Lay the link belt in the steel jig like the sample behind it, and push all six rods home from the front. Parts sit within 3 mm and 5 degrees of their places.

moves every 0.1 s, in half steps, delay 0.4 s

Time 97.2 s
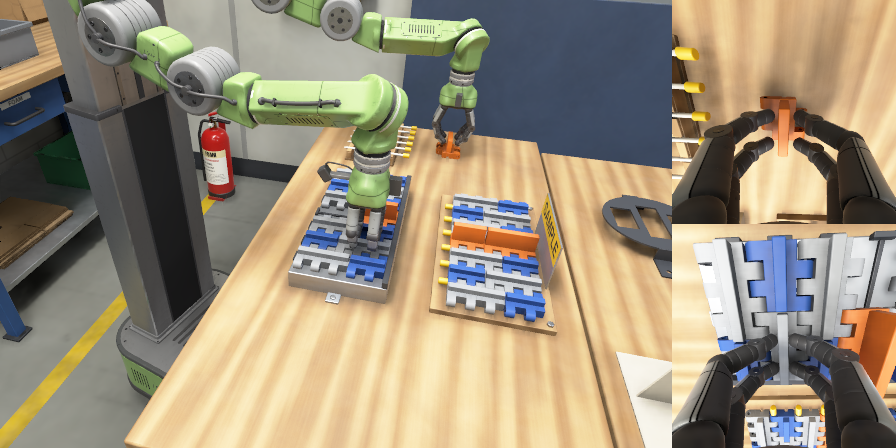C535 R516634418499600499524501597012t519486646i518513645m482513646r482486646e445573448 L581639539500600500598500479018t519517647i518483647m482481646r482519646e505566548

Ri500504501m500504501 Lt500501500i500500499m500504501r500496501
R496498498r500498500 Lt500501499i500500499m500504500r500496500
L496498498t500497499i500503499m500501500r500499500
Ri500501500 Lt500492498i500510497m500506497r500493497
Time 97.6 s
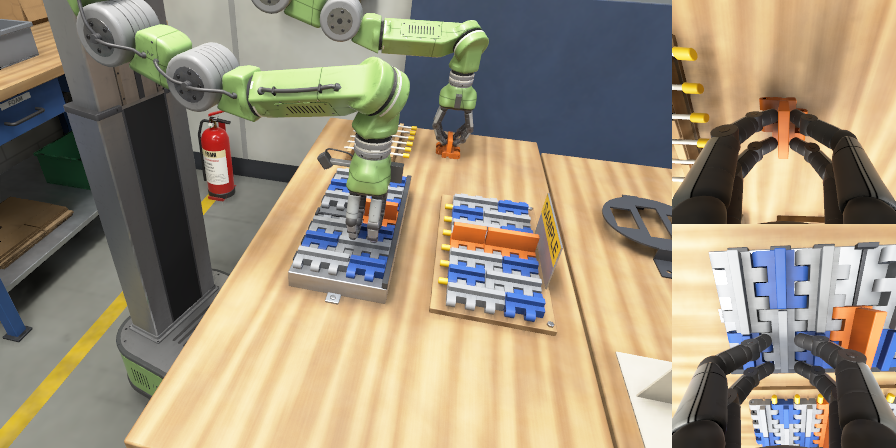C535 R516627418499600499524501597027t519478646i518520646m482521646r482479646e445571448 L581639539500600500598500479009t519512647i518487647m482486646r482514646e504566548

Lt500488496i500516494m500513494r500487494
R496494500 L496494500t500487494i500519492m500517492r500483492
R490476497 L497470501m500516493r500484493
R478460491 L498444499r500485493
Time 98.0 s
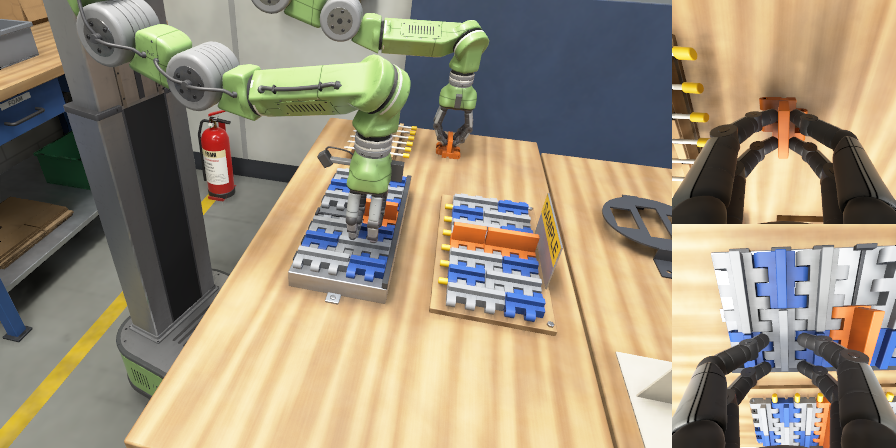C535 R516627418499600499524501597031t519476647i518523647m482523647r482476646e445571447 L581639539500600500598500478009t519512647i518486647m482487647r482513647e504566548

R445466479 L492426494498498499500
R412480465 L484416487500494500500
R394490456 L469418469500486500500
R389496454 L453430447500476500500
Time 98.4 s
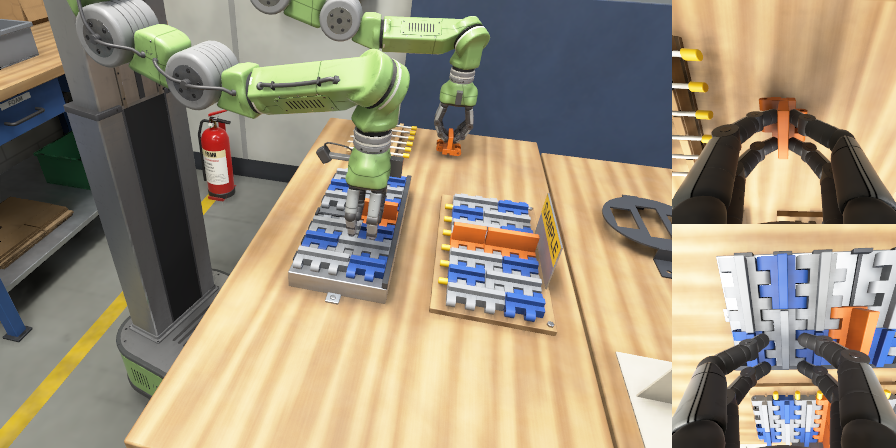C535 R515624418499600499524501597032t519476647i518524647m482523647r482476646e444570447 L581635539500600500598500478006t519510647i518488647m482488646r482511646e504566548

R387500453 L437456428501466503500
R389500454 L425478413501458503500
R389502454 L419494406499454502500
R389502454 L418498405499454502500
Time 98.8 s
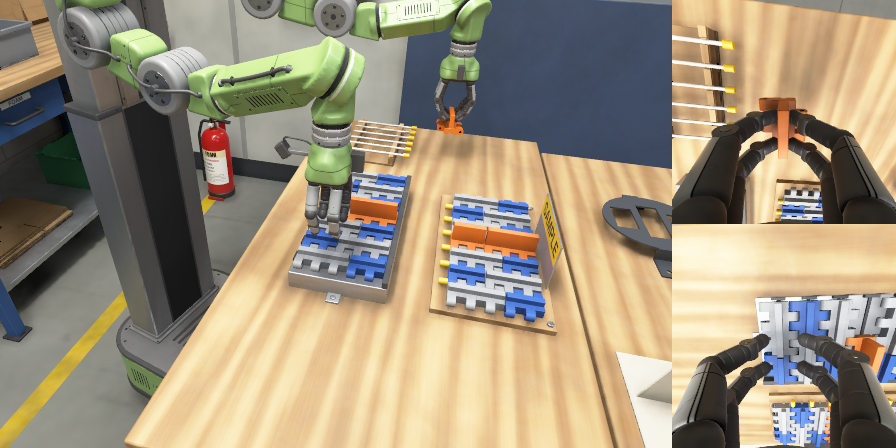C535 R497620410500600499524501597032t519476647i518524647m482523647r482476646e433573447 L577618534501600500599499486006t519510647i518488647m482488646r482511646e501564547

R388500455e472504502 L418500405499454502500e454514466
R388500455 L416500404499454502500
R386502454500500500500 L416500404499454502500
R388500455 L418500405499454502500
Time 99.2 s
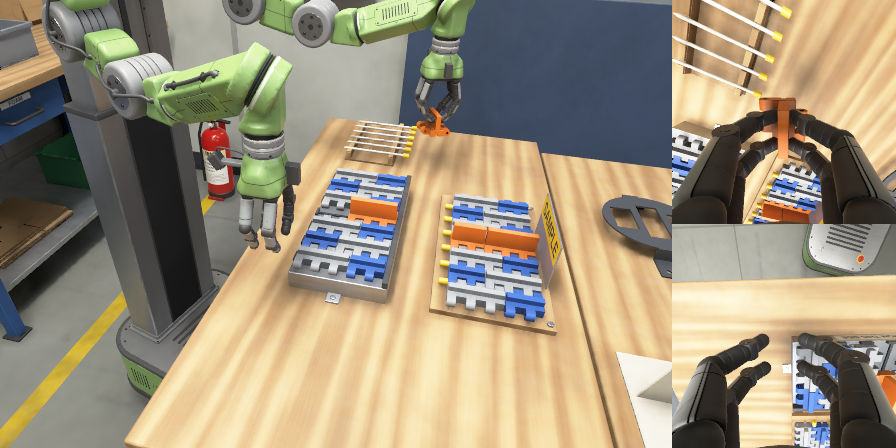C535 R473620400500600499524501597032t519476647i518524647m482523647r482476646e417576449 L561614516501600500598499518006t519510647i518488647m482488646r482511646e490568540

R389500454 L419500406499454502500
R389500454 L419500408499454502500
R395500459 L420500409499454502500
R406500464 L420498409499454502500t500487494i500519491m500515494r500486494
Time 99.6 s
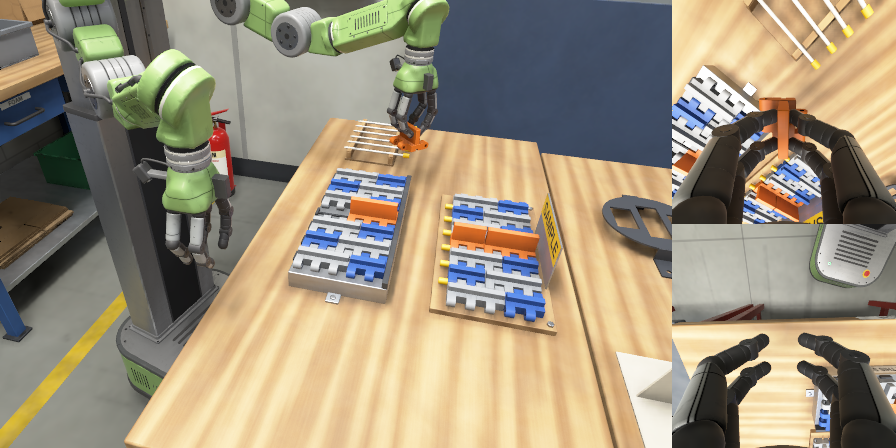C535 R449620390501600500524500597032t519476647i518524647m482523647r482476646e406577450 L543614494501600500586499550006t519510647i518488647m482488646r482511646e480572533

R427500472 L419498408499454502500
R449500481 L420500409497456501500
R473498491 L426500416498458499500
L434502427500462500500
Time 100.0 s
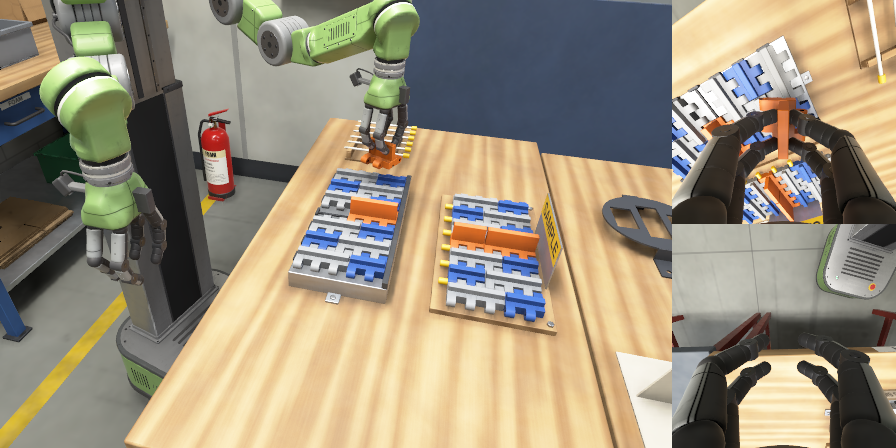C535 R426620380501600500524500597032t519476647i518524647m482523647r482476646e400576450 L525614473500600501563499577006t519510647i518488647m482488646r482511646e473575525

L451510446499472502500
L470514467497482501500
L487508487
L496500500497498501500
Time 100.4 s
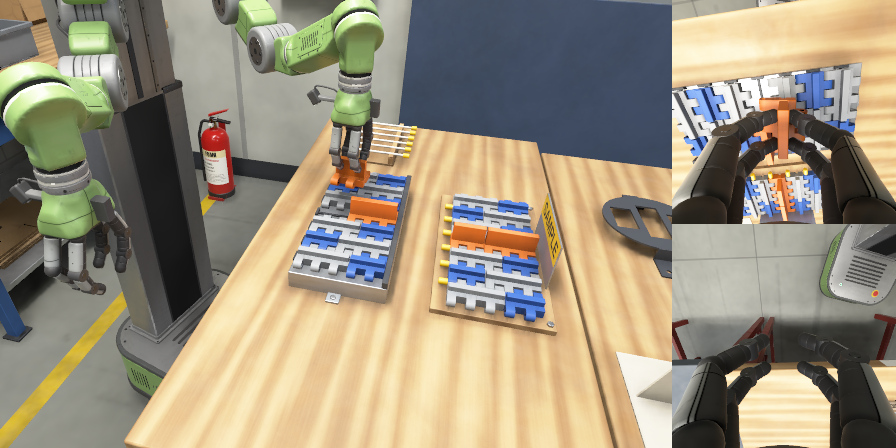C535 R416620376500600500524500597032t519476647i518524647m482523647r482476646e397576449 L509615453501600501535499594006t519510647i518488647m482488646r482511646e468577515

L500498504
hold
hold
hold
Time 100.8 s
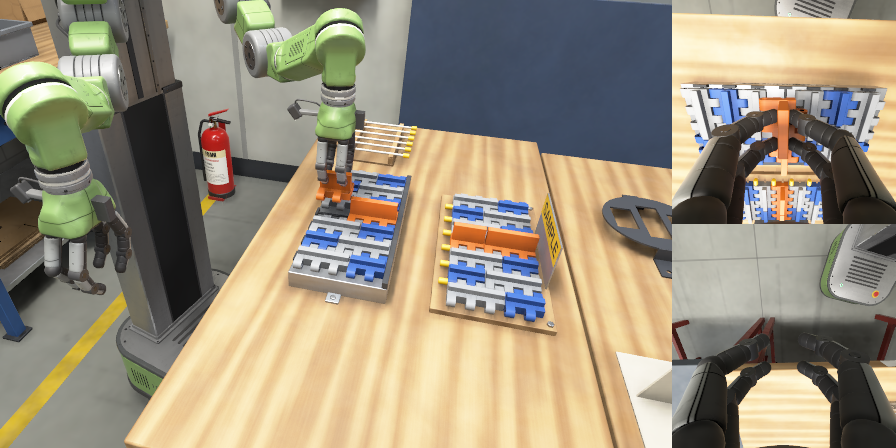C535 R417620376500600500524500597032t519476647i518524647m482523647r482476646e397576449 L503617446500600501524499597006t519510647i518488647m482488646r482511646e466578510

L500498504
R501500503 L502498505
hold
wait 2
L496508504502502501500
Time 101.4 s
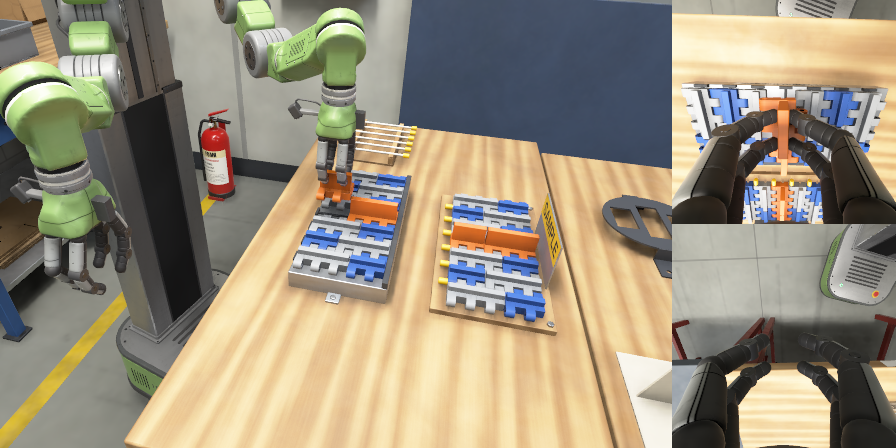C535 R417620376500600500524500597032t519476647i518524647m482523647r482476646e397576449 L503617447500600500524500597006t519510647i518488647m482488646r482511646e466578510

L495518506504502502500e503514495
L496526504e501516498
L499528502
L498524504i500520491m500514494r500487495
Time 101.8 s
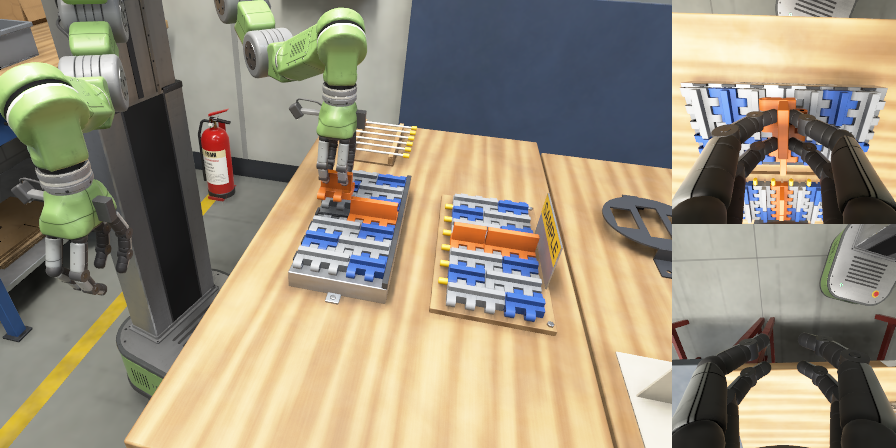C535 R417620376500600500524500597032t519476647i518524647m482523647r482476646e398576449 L503617447500600500524500597006t519510647i518488647m482488646r482511646e466578510

L498518504
L498510504
hold
hold
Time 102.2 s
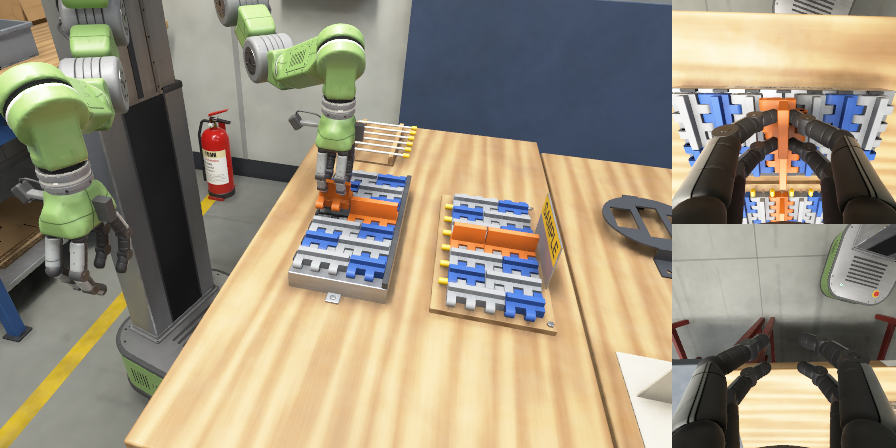C535 R417620376500600500524500597032t519476647i518524647m482523647r482476646e398577449 L503623447499600502525499597006t519510647i518488647m482488646r482511646e466581510

hold
L501506503500502500500
L501512503
L499514502
L498514504
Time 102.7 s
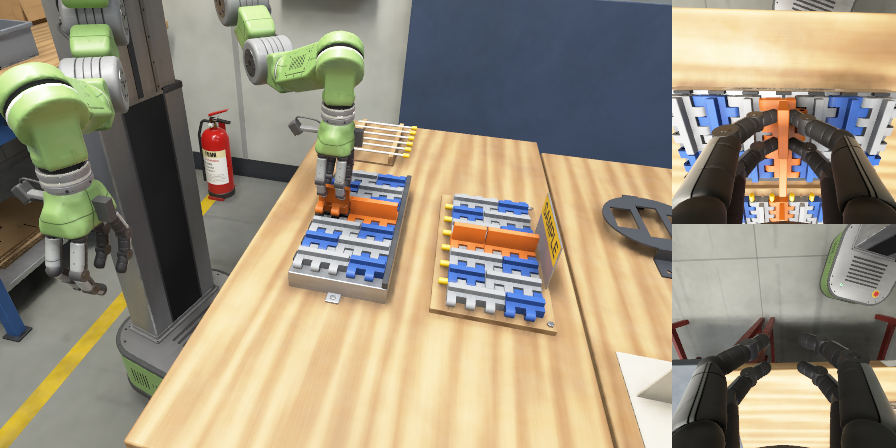C535 R417620376500600500524500597032t519476647i518524647m482523647r482476646e398577449 L502626447499600502525499597006t519510647i518488647m482488646r482511646e465582511

L498514504
L499510502
L501504503
hold
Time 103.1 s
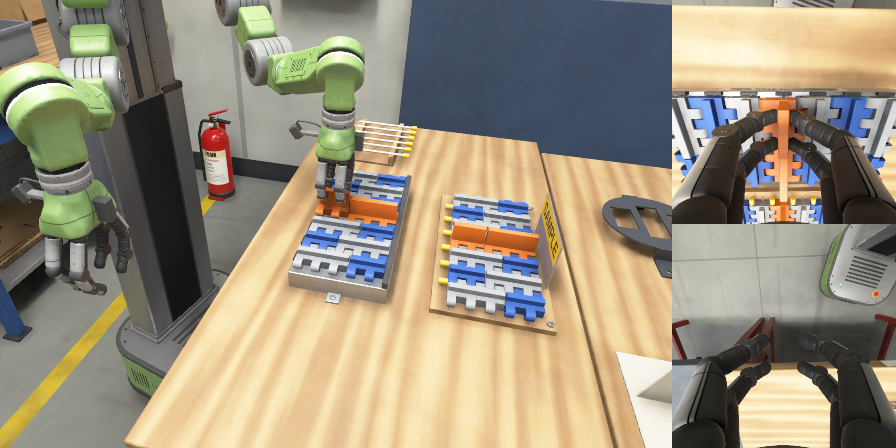C535 R417620376500600500524500597032t519476647i518524647m482523647r482476646e398577449 L503628447499600502525498597006t519510647i518488647m482488646r482511646e465583511

hold
Lt500490495i500516493m500510496r500490496
L499498502t500496499i500506498m500504499r500497499
Lt500501500i500499500m500499500r500501500
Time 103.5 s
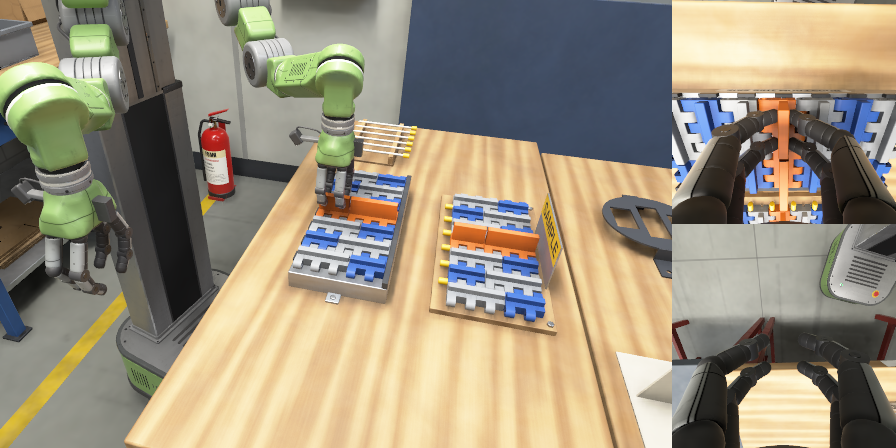C535 R417620376500600500524500597032t519476647i518524647m482523647r482476646e398577449 L503630447499600502525498597006t519510647i518488647m482488646r482511646e465584511

L498494504500502500500t500501500m500499500r500501500
L501474507500506500500t500501500i500498500m500498500r500501500
L504452513500512500500t500502500i500498500m500498500r500502500
L513452531499532502500t500505500i500496500m500496500r500504500
L521466547499552502500
R500496504 L524480555499562502500i500498500m500498500
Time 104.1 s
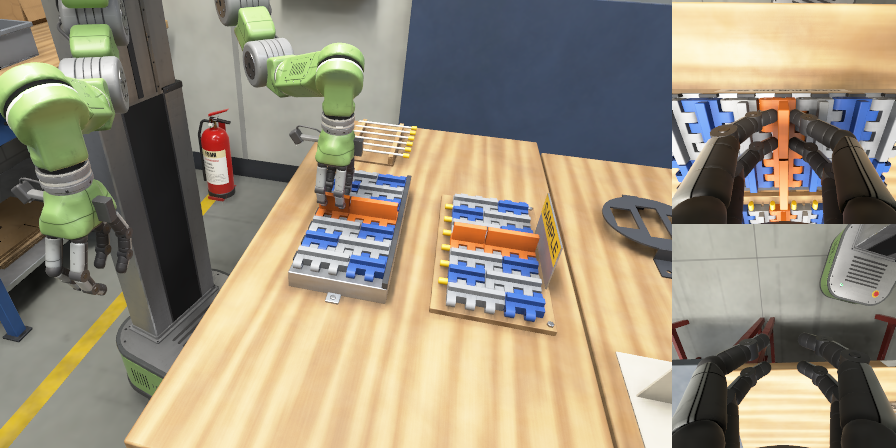C535 R417620376500600500524500597032t519476647i518524647m482523647r482476646e398577449 L503630447499600502527498596010t519512647i518486647m482486647r482513647e465583512

L526488555500566500500
L528494556500566500500
L526498555500564500500
L526500555500564500500
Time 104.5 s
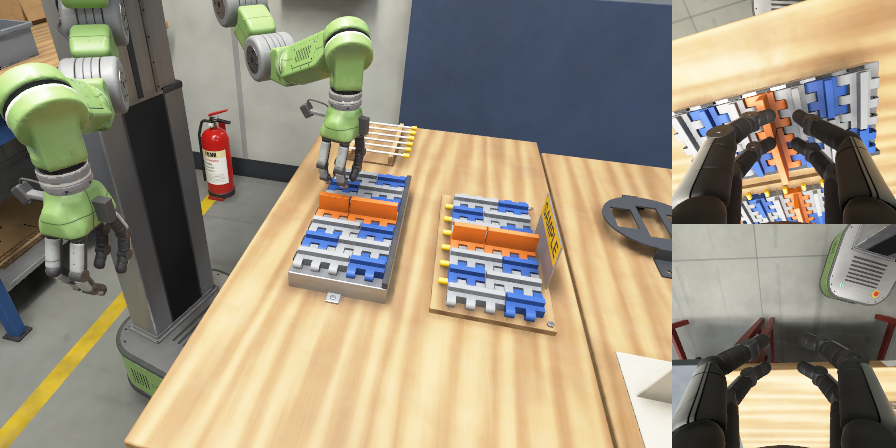C535 R417620376500600500524500597032t519476647i518524647m482523647r482476646e398577449 L506621454499600501553500585018t519517647i518482647m482483647r482517647e466581514

L526500555500564500500
L526498555500564500500
L526498555500564500500
L526500555500566500500
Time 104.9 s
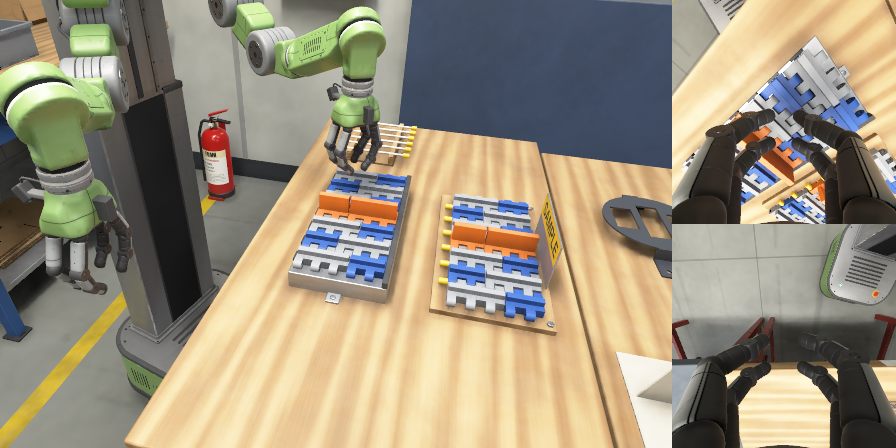C535 R417620376500600500524500597032t519476647i518524647m482523647r482476646e398577449 L512620466499600501587500549019t519517647i518482647m482483647r482517647e466580522

L526500555500566500500
L526500555500564500500
L527498554500564500500
L526498555500564500500
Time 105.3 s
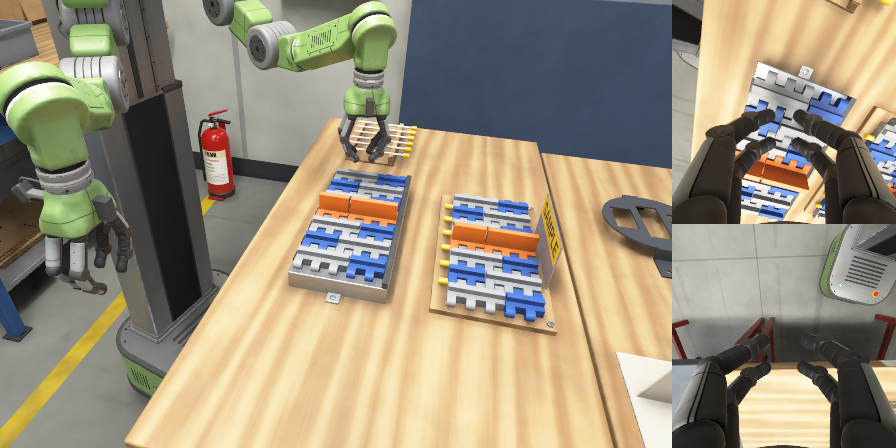C535 R417620376500600500524500597032t519476647i518524647m482523647r482476646e398577449 L518620478499600501600501502019t519517647i518482647m482483647r482517647e466579529

L526498555500564500500
L526500555500564500500
L524500555500564500500
L524500555500566500500
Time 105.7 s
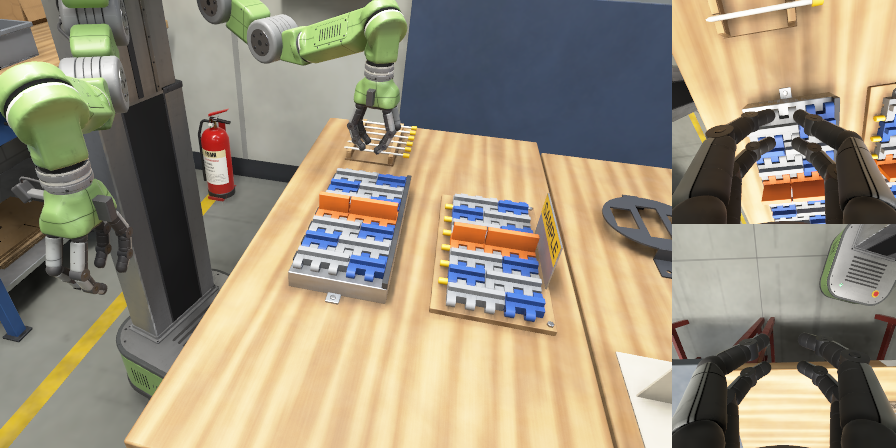C535 R417620376500600500524500597032t519476647i518524647m482523647r482476646e398577449 L525620490499600500589501454019t519517647i518482647m482483647r482517647e466577535

L527500554500566500500
L527502554498564499500
L526506555498564499500
L526514555501564498500
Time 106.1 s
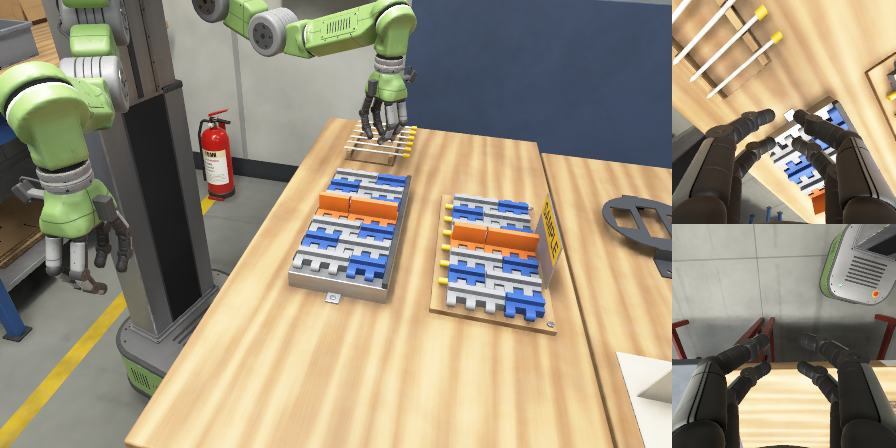C535 R417620376500600500524500597032t519476647i518524647m482523647r482476646e398577449 L530620502499600500557501418019t519517647i518482647m482483647r482517647e466574539

Re500502500 L523526552501562498500e504492513
L519540543500550500500
L513550531500536500500
L507550517499520497500
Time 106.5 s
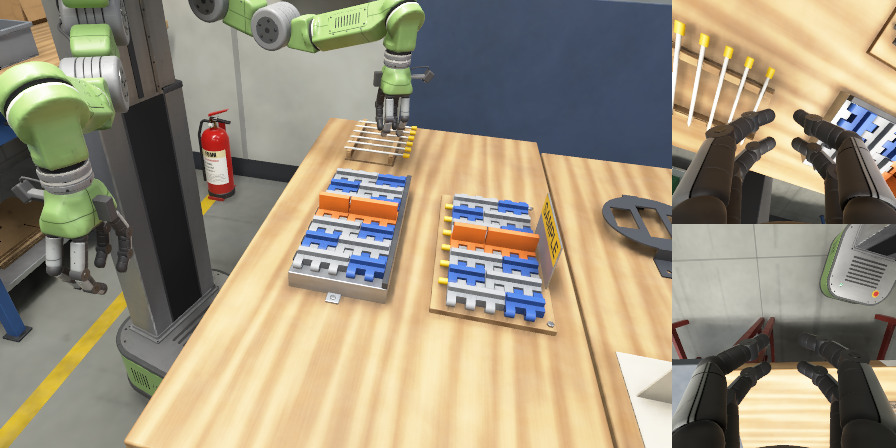C535 R417620376500600500524500597032t519476647i518524647m482523647r482476646e398577449 L537621514499600500510500401019t519517647i518482647m482483647r482517647e467572543

L502540505499508497500
L498522504
hold
L497500501
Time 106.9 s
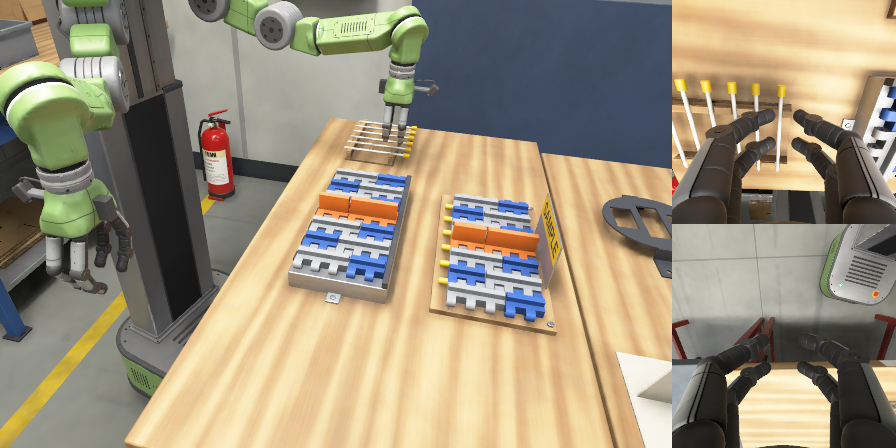C535 R417620377500600500524500597032t519476647i518524647m482523647r482476646e398577449 L541631522499600500477500403019t519517647i518482647m482483647r482517647e468572546

hold
hold
hold
L499514506
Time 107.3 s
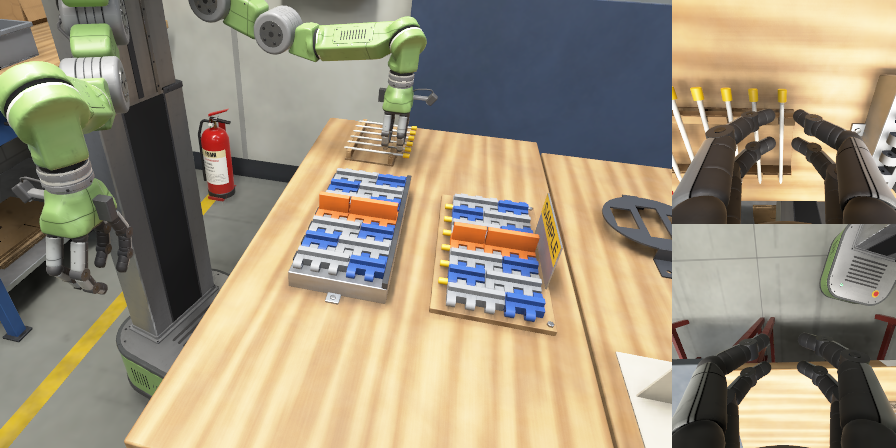C535 R417620376500600500524500597032t519476647i518524647m482523647r482476646e398577449 L541635522500600500475500403019t519517647i518482647m482483647r482517647e468574546

L497528510
L498532508
L498528504
L497516501
hold
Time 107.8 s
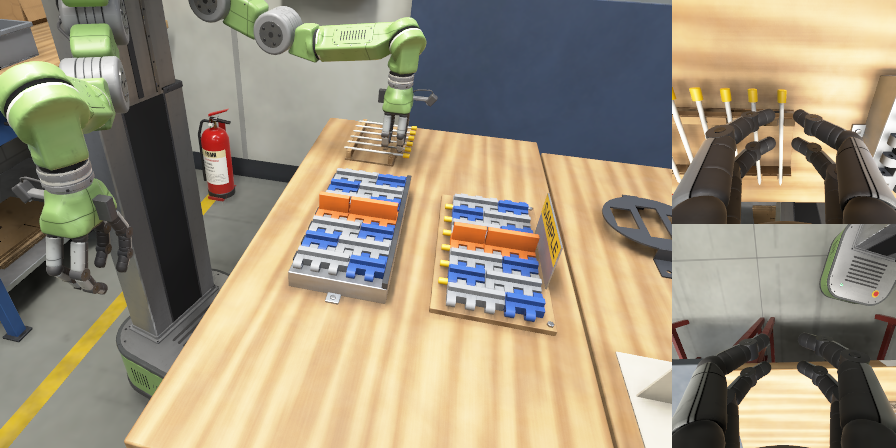C535 R417620376500600500524500597032t519476647i518524647m482523647r482476646e398577449 L541636522500600500475500403019t519517647i518482647m482483647r482517647e467575546

hold
L499500502
L499500502t500496500i500504500m500503500r500497500
Lt500493500i500506500m500505500r500495500
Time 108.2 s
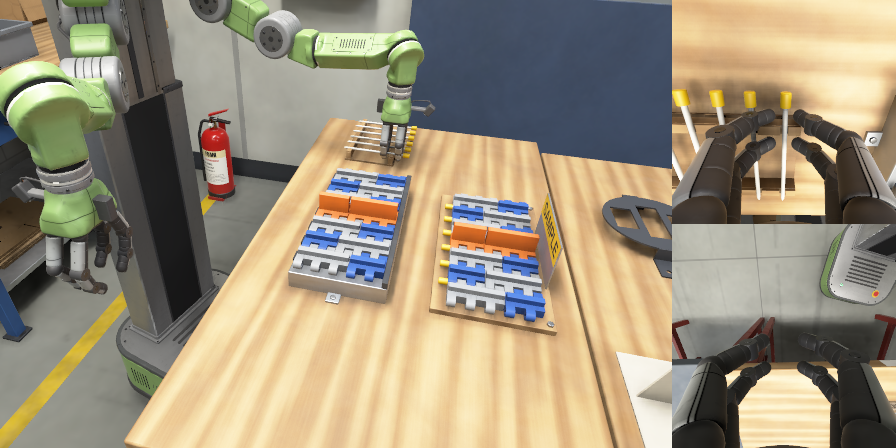C535 R417620377500600500524500597032t519476647i518524647m482523647r482476646e398577449 L541642523500600500475500403019t519517647i518482647m482483647r482517647e467577547

Li500506500m500505500r500495500
Lt500493499i500506499m500505500r500494500
Lt500493500i500506500m500505500r500494500
Lt500494500i500506500m500505500r500494500
